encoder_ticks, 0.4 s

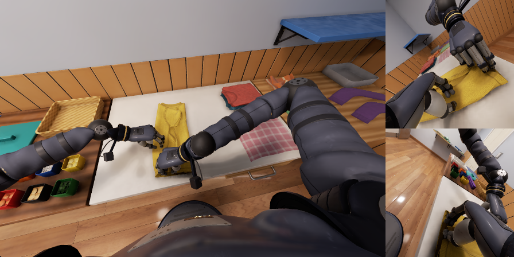R joints 83 30 -111 132 41 -40 43, 305 44 825, 0 10 -99, 21 97 10, 12, tips 15 33 124, 23 60 125, 6 60 125, -10 40 65, -22 40 57. L joints 63 55 -85 111 111 -37 -52, 432 85 822, 0 -29 -96, -8 95 -29, 14, tips 15 -32 124, 23 -61 125, 6 -61 125, -10 -40 66, -22 -39 59. Torso joints 630. Base. Head -11 53. Camera 122 -15 1332, 59 -12 -80, -20 -98 0
2993,2391,788,3552,2519,1591,2541,12,15,33,124,23,60,125,6,60,125,-10,40,65,-22,40,57,2766,2677,1086,3305,3314,1622,1451,14,15,-32,124,23,-61,125,6,-61,125,-10,-40,66,-22,-39,59,630,0,0,2048,1918,2655

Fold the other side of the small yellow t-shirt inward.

2991,2389,790,3552,2518,1588,2543,23,15,27,124,23,66,125,6,66,125,-10,40,66,-22,40,59,2764,2676,1086,3303,3315,1622,1448,17,14,-28,125,24,-61,125,6,-61,125,-10,-41,65,-21,-39,59,630,0,0,2048,1918,2654
